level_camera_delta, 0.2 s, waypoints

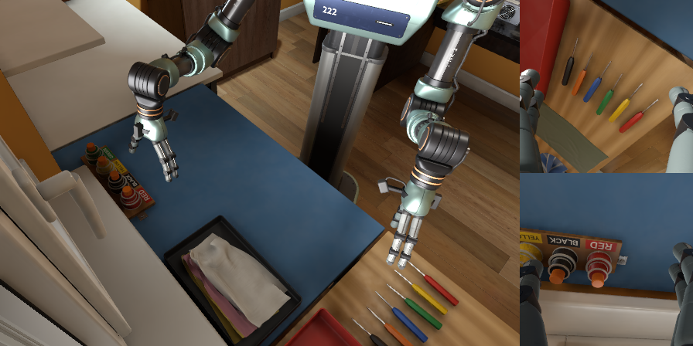R -249 712 614, -12 98 -17, 81 0 -59, 126, tips 0 -76 146, 12 74 146, -12 74 146. L 338 672 376, -15 92 -37, 33 40 85, 126, tips 0 75 145, 12 -74 147, -12 -74 147. Base. Camera 837, 4 77 63, 100 -5 0

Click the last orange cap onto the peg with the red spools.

R520496520496501503499t500500500i500500500m500500500 L500500500t500500500i500501499m500501500 B500500500
